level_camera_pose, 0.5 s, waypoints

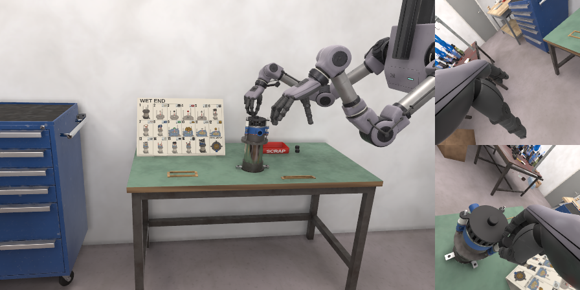R 204 366 1739, 0 100 0, -71 0 -70, 19, tips 15 30 124, 22 64 125, 5 65 125, -11 40 62, -27 38 57. L 245 240 1047, 0 100 0, 100 0 6, 96, tips 15 12 123, 26 -105 124, 5 -106 125, -16 -106 122, -40 -102 103. Base. Camera 653, 1 30 95, 100 -4 0
R551591685500600500429500430019t500500500i500500500m500500500r500500500l500500500 L561560512500600500600500506096t500500500i500500500m500500500r500500500l500500500 B500500500

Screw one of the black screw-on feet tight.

R551591684500600500403500524004t501510497i500495499m500495499r500501494l500501496
